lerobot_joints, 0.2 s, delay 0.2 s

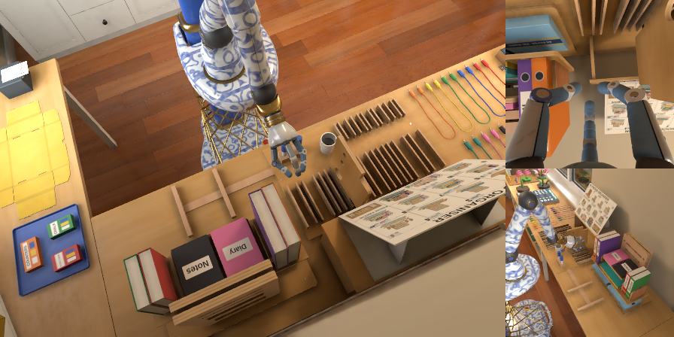R joints -5 23 3 141 10 -44 -59, 561 41 202, 86 1 -51, 28 82 49, 29, tips 0 -23 146, 19 11 147, -20 11 147. Torso joints 519. Base. Camera 929 -170 1129, -42 9 -90, 39 92 -9
{"j1.pos": -5.3, "j2.pos": 23.4, "j3.pos": 2.7, "j4.pos": 141.3, "j5.pos": 9.6, "j6.pos": -44.3, "j7.pos": -59.4, "grip.pos": 21, "thumb_x.pos": 0.0, "thumb_y.pos": -22.7, "thumb_z.pos": 146.4, "index_x.pos": 19.4, "index_y.pos": 11.3, "index_z.pos": 146.7, "middle_x.pos": -19.6, "middle_y.pos": 11.3, "middle_z.pos": 146.6, "t1.pos": 519.5, "forward.pos": 0.0, "left.pos": 0.0, "turn_left.pos": 0.0}

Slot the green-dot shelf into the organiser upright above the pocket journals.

{"j1.pos": -23.7, "j2.pos": 31.4, "j3.pos": 4.1, "j4.pos": 145.0, "j5.pos": 28.1, "j6.pos": -63.6, "j7.pos": -73.9, "grip.pos": 21, "thumb_x.pos": 0.0, "thumb_y.pos": -22.8, "thumb_z.pos": 147.1, "index_x.pos": 19.8, "index_y.pos": 11.6, "index_z.pos": 146.9, "middle_x.pos": -19.9, "middle_y.pos": 11.6, "middle_z.pos": 146.8, "t1.pos": 519.4, "forward.pos": 0.0, "left.pos": -0.2, "turn_left.pos": 0.0}
